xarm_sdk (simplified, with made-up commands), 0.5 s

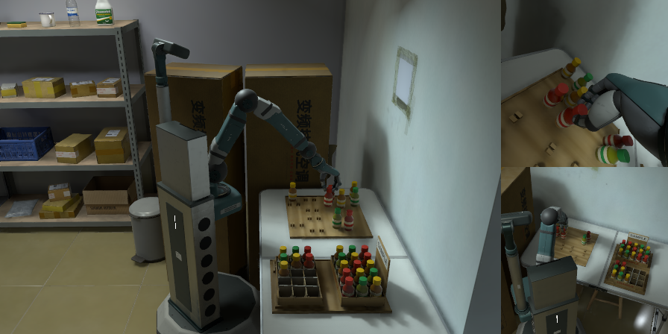R 506 -288 115, 0 0 -100, 83 -56 0, 20, tips 15 27 124, 22 62 126, 4 62 125. Base. Camera -965 -1462 1063, 59 70 -41, 76 -65 -2
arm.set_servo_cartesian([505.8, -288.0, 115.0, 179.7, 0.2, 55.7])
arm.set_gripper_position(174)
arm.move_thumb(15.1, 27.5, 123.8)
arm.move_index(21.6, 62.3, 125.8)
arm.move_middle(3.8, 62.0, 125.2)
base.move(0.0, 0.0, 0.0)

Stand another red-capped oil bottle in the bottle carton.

arm.set_servo_cartesian([459.6, -312.8, 209.4, 180.0, 0.3, 50.1])
arm.set_gripper_position(41)
arm.move_thumb(16.0, 37.2, 121.9)
arm.move_index(20.5, 55.2, 123.8)
arm.move_middle(3.8, 59.0, 124.2)
base.move(-0.3, 0.0, 0.0)
